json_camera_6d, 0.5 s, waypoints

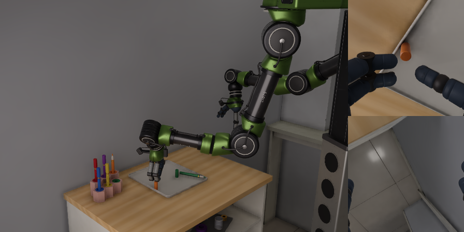R 267 35 1960, -23 83 50, -38 -55 74, 126, tips 0 -75 146, 12 73 147, -12 73 147. L -66 253 1588, -1 95 31, 30 -29 91, 19, tips 0 19 129, 12 -18 130, -12 -17 131. Base. Camera 781, 1 -95 -31
{"right": {"position": [0.267, 0.035, 1.960], "rotation": [-0.897, 0.017, -0.443, -0.378, -0.551, 0.744], "gripper": 0.126, "thumb": [0.000, -0.075, 0.146], "index": [0.012, 0.073, 0.147], "middle": [-0.012, 0.073, 0.147]}, "left": {"position": [-0.066, 0.253, 1.588], "rotation": [-0.953, -0.098, 0.286, 0.302, -0.292, 0.907], "gripper": 0.019, "thumb": [0.000, 0.019, 0.129], "index": [0.012, -0.018, 0.130], "middle": [-0.012, -0.017, 0.131]}, "base": [0.000, 0.000, 0.000]}

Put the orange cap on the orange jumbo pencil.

{"right": {"position": [0.267, 0.035, 1.960], "rotation": [-0.896, 0.017, -0.443, -0.378, -0.552, 0.743], "gripper": 0.126, "thumb": [0.000, -0.075, 0.146], "index": [0.012, 0.073, 0.147], "middle": [-0.012, 0.073, 0.147]}, "left": {"position": [-0.067, 0.282, 1.596], "rotation": [-0.953, -0.099, 0.286, 0.303, -0.292, 0.907], "gripper": 0.019, "thumb": [0.000, 0.019, 0.129], "index": [0.012, -0.018, 0.130], "middle": [-0.012, -0.017, 0.130]}, "base": [0.000, 0.000, 0.000]}
